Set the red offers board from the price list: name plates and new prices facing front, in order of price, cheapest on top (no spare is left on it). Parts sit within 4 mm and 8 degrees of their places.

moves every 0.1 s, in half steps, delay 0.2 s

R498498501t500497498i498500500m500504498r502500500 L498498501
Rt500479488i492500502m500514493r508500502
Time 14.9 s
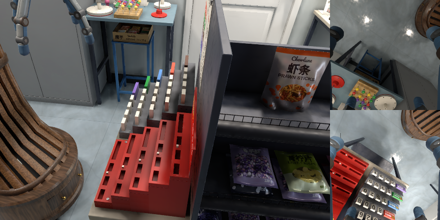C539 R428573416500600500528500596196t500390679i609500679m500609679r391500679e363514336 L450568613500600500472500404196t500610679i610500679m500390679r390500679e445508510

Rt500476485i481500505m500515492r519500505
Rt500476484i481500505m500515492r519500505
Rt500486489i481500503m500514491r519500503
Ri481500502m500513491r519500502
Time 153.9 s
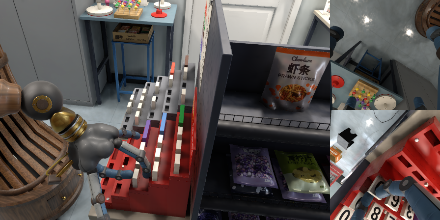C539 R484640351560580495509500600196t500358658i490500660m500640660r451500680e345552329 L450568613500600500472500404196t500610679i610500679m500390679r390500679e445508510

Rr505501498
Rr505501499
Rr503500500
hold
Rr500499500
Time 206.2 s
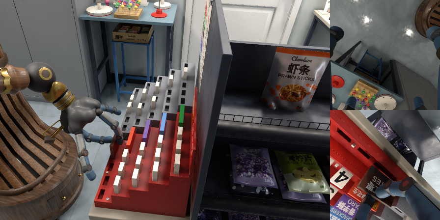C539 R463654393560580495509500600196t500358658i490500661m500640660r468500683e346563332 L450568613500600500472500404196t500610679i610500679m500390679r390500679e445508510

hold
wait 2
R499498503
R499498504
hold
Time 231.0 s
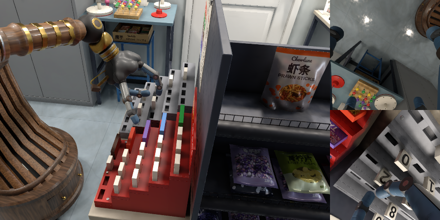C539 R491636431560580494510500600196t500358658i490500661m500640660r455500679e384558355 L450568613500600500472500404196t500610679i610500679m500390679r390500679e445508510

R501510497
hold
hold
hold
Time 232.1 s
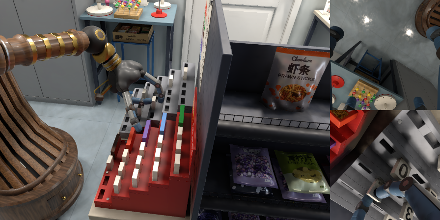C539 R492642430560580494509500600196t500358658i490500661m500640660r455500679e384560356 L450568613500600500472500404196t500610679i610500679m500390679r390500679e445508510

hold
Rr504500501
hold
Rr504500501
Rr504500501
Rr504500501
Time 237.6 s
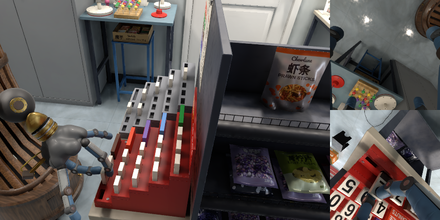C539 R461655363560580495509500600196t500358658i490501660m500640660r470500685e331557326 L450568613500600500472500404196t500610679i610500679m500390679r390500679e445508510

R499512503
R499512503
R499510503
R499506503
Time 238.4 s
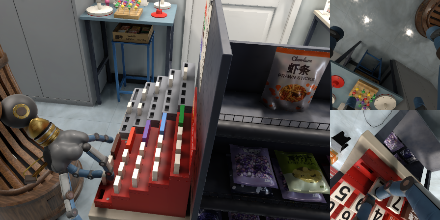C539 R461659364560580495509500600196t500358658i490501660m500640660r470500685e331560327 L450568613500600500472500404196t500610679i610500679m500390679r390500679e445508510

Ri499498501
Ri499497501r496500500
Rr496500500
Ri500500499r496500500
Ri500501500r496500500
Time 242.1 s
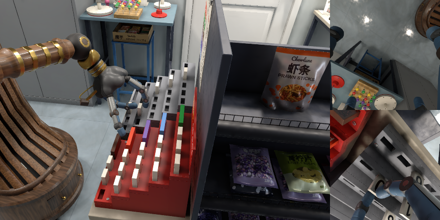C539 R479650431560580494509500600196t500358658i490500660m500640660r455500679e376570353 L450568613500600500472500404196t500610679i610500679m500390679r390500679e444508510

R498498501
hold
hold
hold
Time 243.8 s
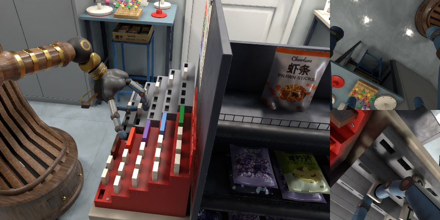C539 R479651431560580494509500600196t500358658i490500660m500640660r460500681e376571353 L450568613500600500472500404196t500610679i610500679m500390679r390500679e444508510

Rr504500500
Rr504500500
Rr504500500
Rr504500500
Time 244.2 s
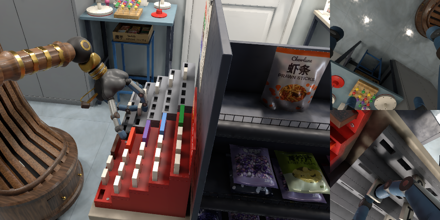C539 R479651431560580494509500600196t500358658i490500660m500640660r465500682e376571353 L450568613500600500472500404196t500610679i610500679m500390679r390500679e444508510

Rr504500500
Rr504501500
R498494501i499499500r504501500
R498484501r504501500
R496470499
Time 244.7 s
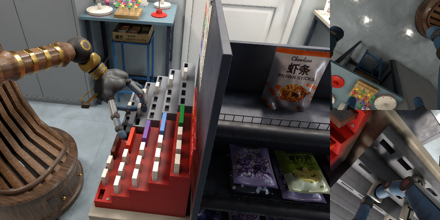C539 R479651431560580494509500600196t500358658i490500661m500640660r468500683e376571353 L450568613500600500472500404196t500610679i610500679m500390679r390500679e444508510

R494454500i498499498r504500500
R490440495i497499497
R485428488e497458480
R478440463e479458467
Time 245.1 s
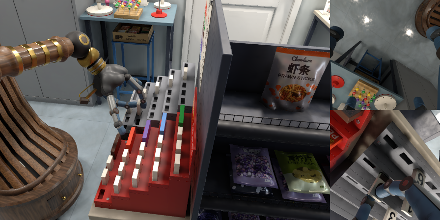C539 R478643431560580495509500600196t500358658i490499661m500640660r469500684e376566351 L450568613500600500472500404196t500610679i610500679m500390679r390500679e444508510

R475468426e451472452
R473496401e431482444
R472508393e423484445
R472510393e423486452
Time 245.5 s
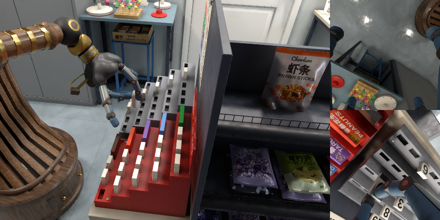C539 R475633423560580494509501600196t500358658i489499660m500640660r469500685e370560344 L450568613500600500472500404196t500610679i610500679m500390679r390500679e445508510

R472510393e425484457
R471510396e426480461
R471512396e428482467
R472510395e434476471
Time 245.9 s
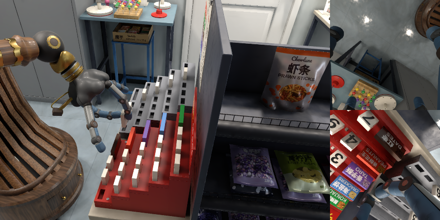C539 R469635400560580495509500600196t500358658i489499660m500640660r469500685e353557333 L450568613500600500472500404196t500610679i610500679m500390679r390500679e445508510

R472510395
R471510398
R473510397
R476518405
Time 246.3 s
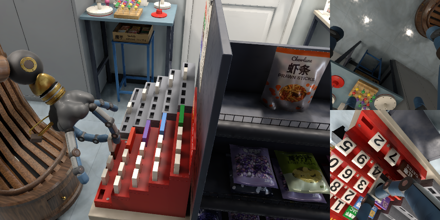C539 R463638377560580495509500600196t500358658i489499660m500640660r469500685e336551326 L450568613500600500472500404196t500610679i610500679m500390679r390500679e445508510

R483530419
R493542445
R502552476
R505548496e519534510
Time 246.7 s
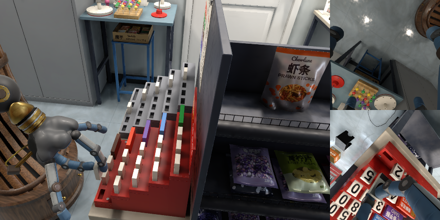C539 R458644354560580495509500600196t500358658i489499660m500640660r469500685e325549323 L450568613500600500472500404196t500610679i610500679m500390679r390500679e445508510

R503534503e518524508
R501518504
hold
hold
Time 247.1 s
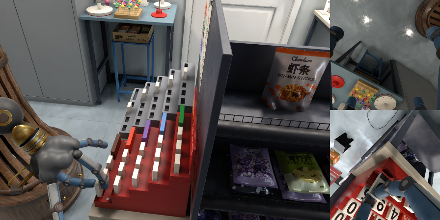C539 R459653352560580495509500600196t500358658i489499660m500640660r469500685e327554324 L450568613500600500472500404196t500610679i610500679m500390679r390500679e445508510

hold
hold
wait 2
R499496504
hold
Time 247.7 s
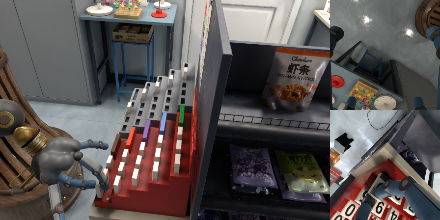C539 R459654352560580495509500600196t500358658i489499660m500640660r469500685e327554324 L450568613500600500472500404196t500610679i610500679m500390679r390500679e445508510

hold
hold
R499500503499500503500
R499504503496500506500
R499506503
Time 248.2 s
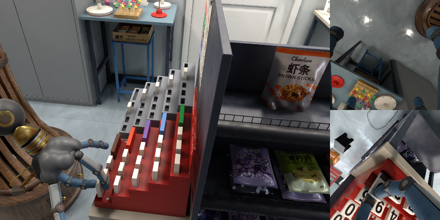C539 R459654353560580494509500600196t500358658i489499660m500640660r469500685e328554324 L450568613500600500472500404196t500610679i610500679m500390679r390500679e445508510

R498506501
R498510501
R496512501
R499514503
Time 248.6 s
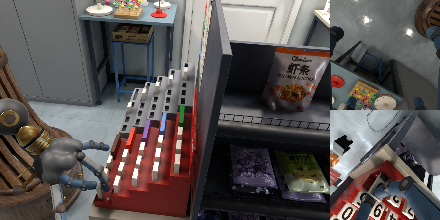C539 R459656352558581493509502600196t500358658i488499659m500640660r468500685e329555325 L450568613500600500472500404196t500610679i610500679m500390679r390500679e445508510

R499512503
hold
hold
hold
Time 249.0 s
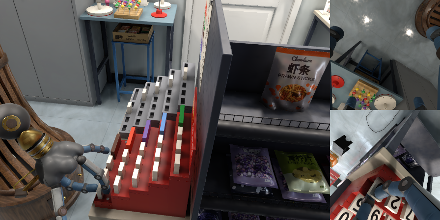C539 R459659352558581493509502600196t500358658i489499659m500640660r468500685e329557325 L450568613500600500472500404196t500610679i610500679m500390679r390500679e445508510

Ri500501500r496500500
hold
Rr496500500
Rr496500500
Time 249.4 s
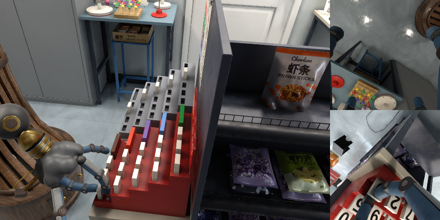C539 R459659352558581493509502600196t500358658i489499659m500640660r467500685e329557325 L450568613500600500472500404196t500610679i610500679m500390679r390500679e445508510

Ri500499500r496500500
Rr496500500
Rr496500499
Ri501501501r496500500
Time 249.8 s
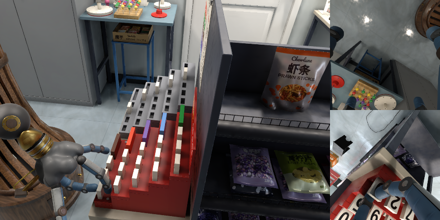C539 R459659352558581493509502600196t500358658i489499659m500640660r462500685e329557325 L450568613500600500472500404196t500610679i610500679m500390679r390500679e445508510

Rr496500499
Rr496500499
Rr496500499
Rr496500499
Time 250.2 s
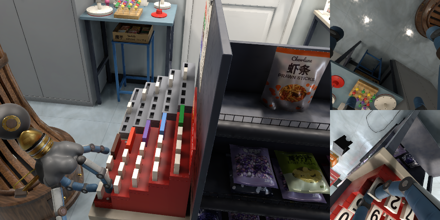C539 R459659352558581493509502600196t500358658i489500660m500640660r457500683e329557325 L450568613500600500472500404196t500610679i610500679m500390679r390500679e445508510

R499496503r496500499
R494488502r496500499
R492476503
R491458503r500500499
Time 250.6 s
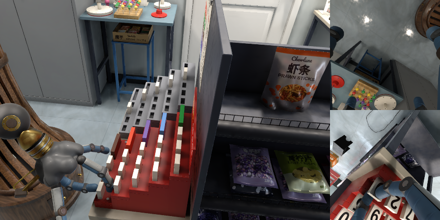C539 R459659353558581493509502600196t500358658i489500660m500640660r453500682e329557325 L450568613500600500472500404196t500610679i610500679m500390679r390500679e445508510

R489444504
R486428507r501500498
R481416513502500499500r501500498
R473410520r502500498
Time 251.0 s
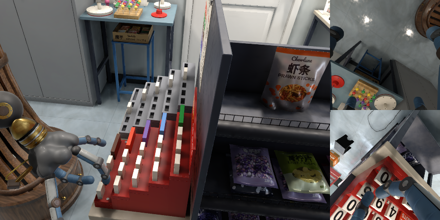C539 R457647353558581493509502600196t500358658i489500660m500640660r453500681e326548323 L450568613500600500472500404196t500610679i610500679m500390679r390500679e445508510

R468408524501500497500r502500499e475440490
R468410529e480436492
R469414526e481440494
R473428525502498499500e482452496
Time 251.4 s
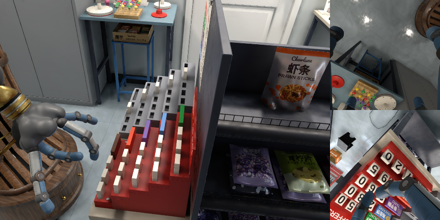C539 R451627358560580493509501600196t500358658i489500660m500640660r455500679e319535320 L450568613500600500472500404196t500610679i610500679m500390679r390500679e444508510

R479440518e485460499 Le501502497
R486456514502500499500e491472499
R489470510e496480499
R494482506e497488499
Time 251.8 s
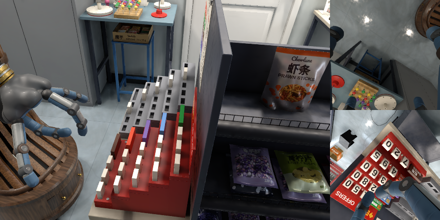C539 R446614362560580494509500600196t500358658i489500660m500640660r455500679e315527320 L450568613500600500472500404196t500610679i610500679m500390679r390500679e445508510

Re502496499
hold
hold
hold
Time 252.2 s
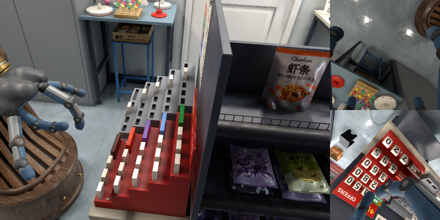C539 R445612362560580495509500600196t500358658i489500660m500640660r455500679e314525320 L450568613500600500472500404196t500610679i610500679m500390679r390500679e444509510

hold
hold
hold
hold
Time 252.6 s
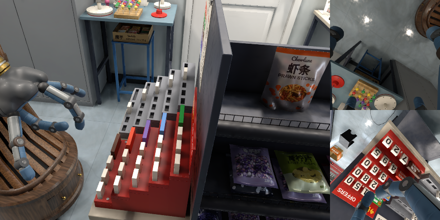C539 R445612362560580495509500600196t500358658i489500660m500640660r455500679e314525320 L450568613500600500472500404196t500610679i610500679m500390679r390500679e444509510

hold
hold
hold
hold
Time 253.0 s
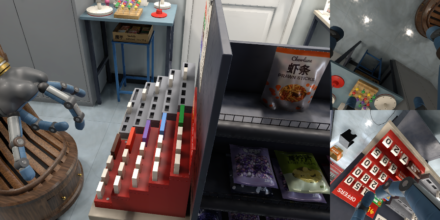C539 R445612362560580495509500600196t500358658i489500660m500640660r455500679e314525320 L450568613500600500472500404196t500610679i610500679m500390679r390500679e444509510

done
